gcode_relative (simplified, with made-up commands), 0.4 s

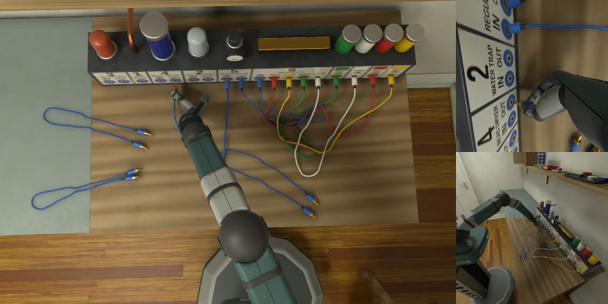R 665 444 46, 59 75 -30, 4 -40 -92, 3, tips 17 34 124, 16 60 125, 7 45 63. Base. Camera 366 235 1276, 13 2 -99, 19 -98 1

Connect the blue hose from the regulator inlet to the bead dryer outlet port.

G91 G1 X10.7 Y1.8 Z0.9 A-3.7 B1.7 C1.7 S0.0
